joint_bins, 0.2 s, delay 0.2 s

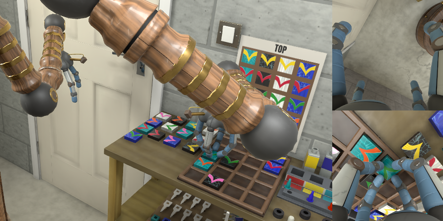R joints 59 57 -98 100 56 -89 37, 634 -277 839, 0 0 -100, 99 13 0, 32, tips 0 -25 178, 27 0 179, 0 26 178, -27 0 179. L joints -40 24 79 113 -26 -116 41, 519 434 854, 0 0 -100, 0 -100 0, 195, tips 0 110 179, 110 0 179, 0 -110 179, -110 0 179. Torso joints 422. Base. Camera -280 -710 1461, 73 52 -44, 61 -78 10

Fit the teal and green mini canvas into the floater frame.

128 128 128 128 128 128 128 49 128 119 130 139 128 131 128 138 131 117 128 131 128 128 128 128 128 128 128 255 128 128 128 128 128 128 128 128 128 128 128 128 128 128 128 128
